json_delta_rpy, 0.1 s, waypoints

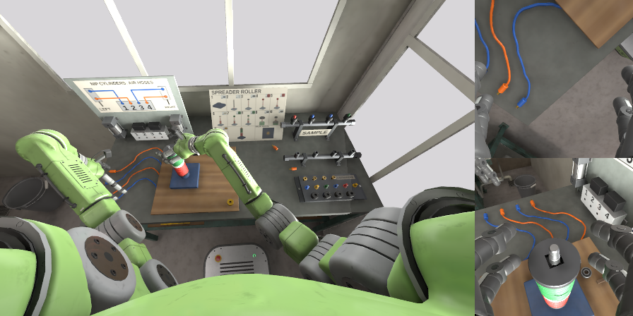R 516 247 283, 34 81 -48, 92 -38 0, 72, tips 19 -44 147, 18 44 147, -18 45 146, -18 -45 147. L 407 472 221, 4 -5 -100, -75 -66 0, 126, tips 18 74 147, 18 -74 147, -18 -74 147, -18 74 147. Base. Camera 102 -2 837, 53 -4 -85, -7 -100 0

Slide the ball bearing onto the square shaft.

{"right": {"position": {"x": -4.7, "y": -11.6, "z": 2.6}, "rotation": {"roll": 0.0, "pitch": -0.1, "yaw": -0.5}, "grip": 0.50, "thumb": {"thumb_x": 0.0, "thumb_y": 5.0, "thumb_z": 0.0}, "index": {"index_x": 0.0, "index_y": -5.0, "index_z": 0.0}, "middle": {"middle_x": 0.0, "middle_y": -5.1, "middle_z": 0.0}, "ring": {"ring_x": 0.0, "ring_y": 5.2, "ring_z": 0.0}}, "left": {"position": {"x": -0.5, "y": -0.8, "z": 0.6}}}
